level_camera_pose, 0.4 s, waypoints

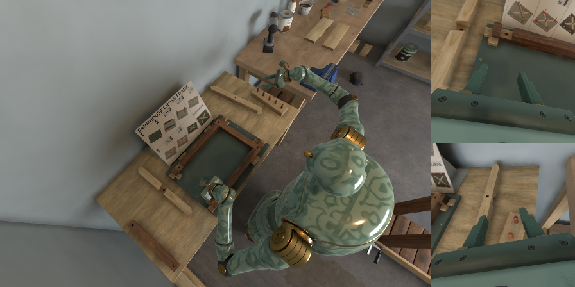R 264 912 873, -78 57 26, 31 -1 95, 60. L -128 961 263, -60 64 48, 62 -1 79, 57. Base. Camera 1912, -5 89 45, 100 5 0
R566728468422557526531499595060 L468740316440564548562499579057 B500500500

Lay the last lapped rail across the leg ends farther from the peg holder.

L468740316440564548562500579057 B500542500
